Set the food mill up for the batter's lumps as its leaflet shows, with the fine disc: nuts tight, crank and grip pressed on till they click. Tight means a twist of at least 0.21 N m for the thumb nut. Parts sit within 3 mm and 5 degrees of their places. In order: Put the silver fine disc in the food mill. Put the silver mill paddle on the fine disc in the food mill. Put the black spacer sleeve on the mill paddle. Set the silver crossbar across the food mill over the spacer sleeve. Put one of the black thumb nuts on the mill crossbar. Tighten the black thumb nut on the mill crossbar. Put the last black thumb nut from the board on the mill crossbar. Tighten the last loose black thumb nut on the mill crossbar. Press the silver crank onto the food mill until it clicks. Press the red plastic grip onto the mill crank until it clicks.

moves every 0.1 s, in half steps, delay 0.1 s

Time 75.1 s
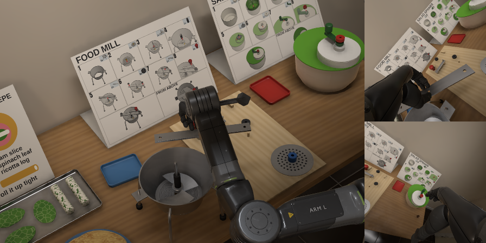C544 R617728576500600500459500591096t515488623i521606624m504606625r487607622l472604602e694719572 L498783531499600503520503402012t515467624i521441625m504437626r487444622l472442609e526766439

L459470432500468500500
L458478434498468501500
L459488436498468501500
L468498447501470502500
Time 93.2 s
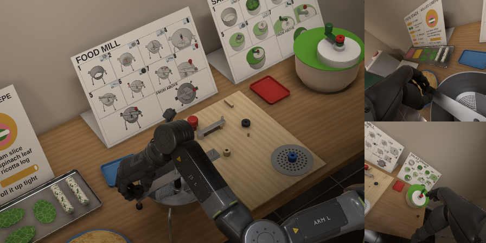C544 R617728576500600500459500591096t515488623i521606624m504606625r487607622l472604602e694719572 L458792491501600500599499485020t516471624i522436625m504435625r487441622l472439609e528772432

L503496498500602500500e506514494
L503498498500602500500
L503498498502602499500
L503498498502602499500
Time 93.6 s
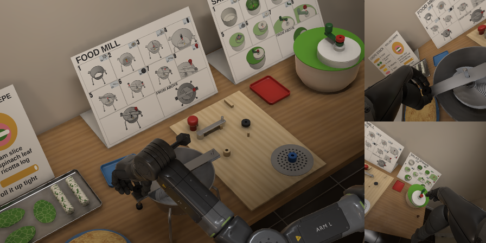C544 R617728576500600500459500591096t515488623i521606624m504606625r487607622l472604602e694719572 L458792490500600499561499421020t516471624i522436625m504435625r487441622l472439609e530775429

L502496496501590502500
L502496496501580502500
L503498498500566500500t499492498i499504499m500503499
L503498501500540500500t500498500i500501500m500501500
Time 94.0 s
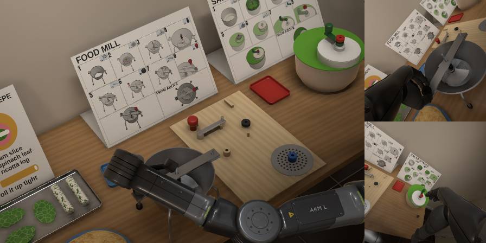C544 R617728576500600500459500591096t515488623i521606624m504606625r487607622l472604602e694719572 L458792490500600500502500400020t516471624i522436625m504435625r487441622l472439609e526765440

L503496501498508501500t500501500i500499500m500499500r500499500l500499500
L503498498498470501500t500501500i500498500m500498500r500498500l500498500
L503498498500442500500t499501500i500498500m500497500r500497500l500497500
L503498501500426500500t500502500i500497500m500497500r500497500l500497500
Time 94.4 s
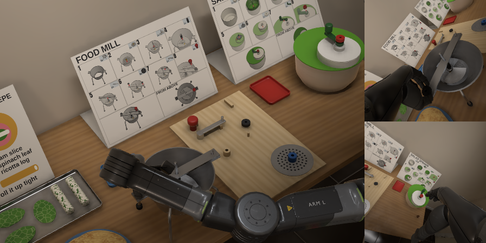C544 R617728576500600500459500591096t515488623i521606624m504606625r487607622l472604602e694719572 L458792490500600500506500400024t516473625i522434625m504434625r487440622l472438609e525763443

L504496502500412500500t500504500i500496500m500496500r500496500l500496500
L504496502501400502500i500497500m500498500r500495500l500495500
L501496502501394502500t499502500r500492500l500492500
L502496503500394500500i499499500
